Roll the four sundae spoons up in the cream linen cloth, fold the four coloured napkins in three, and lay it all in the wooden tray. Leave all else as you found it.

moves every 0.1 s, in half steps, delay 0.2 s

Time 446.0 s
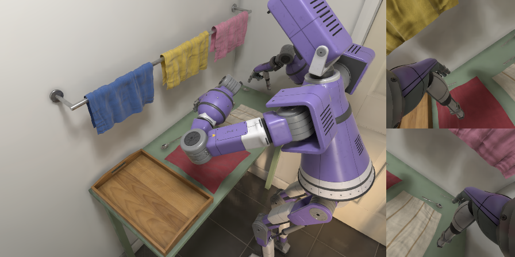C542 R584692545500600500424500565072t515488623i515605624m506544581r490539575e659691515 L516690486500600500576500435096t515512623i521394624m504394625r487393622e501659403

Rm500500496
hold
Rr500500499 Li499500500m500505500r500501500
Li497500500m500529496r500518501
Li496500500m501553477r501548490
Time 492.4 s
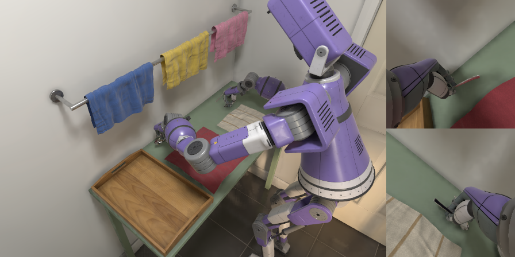C542 R551738562500600500418500557000t515545624i523553625m507554625r490543557e636696514 L462731485500600500566500425000t515460624i524447625m506447625r490457556e504666398

Rt500479501i500516500m500516501r500499506
Ri499509499m500509500r500499505
hold
hold
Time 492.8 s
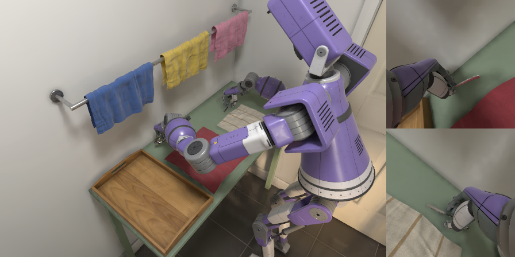C542 R551738562500600500418500557031t515524625i524570626m507570626r490541563e636696514 L462731485500600500566500425000t515460624i524447625m506447625r490457556e504666398

hold
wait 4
R500498500
R500494500
R500490502
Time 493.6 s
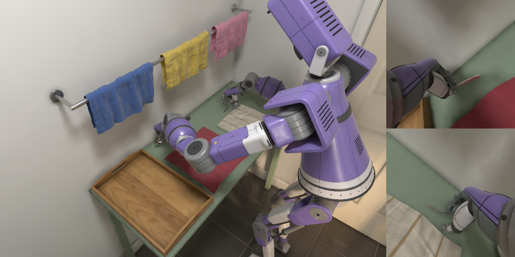C542 R551738562500600500418500557039t515520625i524574625m507574625r490541566e636696514 L462731485500600500566500425000t515460624i524447625m506447625r490457556e504666398

R503486503
R508486508
R512488516
R515492523
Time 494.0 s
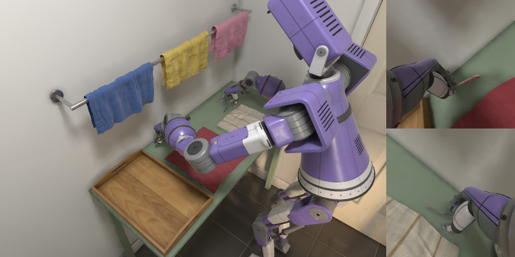C542 R551736563500600500418500557039t515520625i524574625m507574625r490541566e637695514 L462731485500600500566500425000t515460624i524447625m506447625r490457556e504666398

R518496525
R517500523
R514502519
R511502514
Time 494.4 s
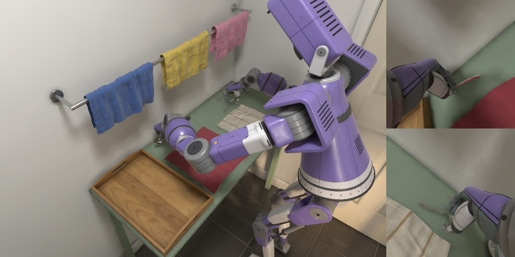C542 R555734568500600500418500557039t515520625i524574625m507574625r490541566e638694516 L462731485500600500566500425000t515460624i524447625m506447625r490457556e504666398

R506502507
R503502503
hold
hold
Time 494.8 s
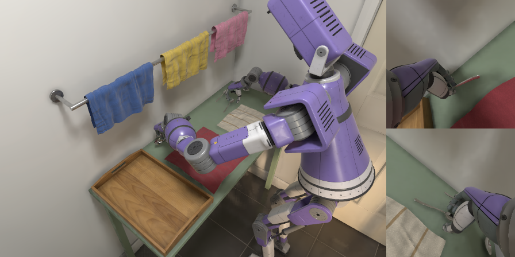C542 R557735570500600500418500557039t515520625i524574625m507574625r490541566e640693518 L462731485500600500566500425000t515460624i524447625m506447625r490457556e504666398

hold
R498500502
R495500507500498500500
R494500511500496500500
R495502513500494500500
R494502511500492500500
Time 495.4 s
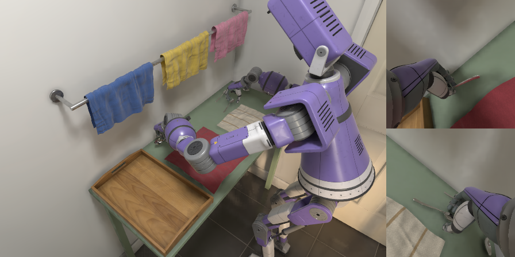C542 R556735571500600500418500557039t515520625i524574625m507574625r490541566e639693518 L462731485500600500566500425000t515460624i524447625m506447625r490457556e504666398

R495504507500494500500
R499508504500496500500
R500512502
R500512500500498502500
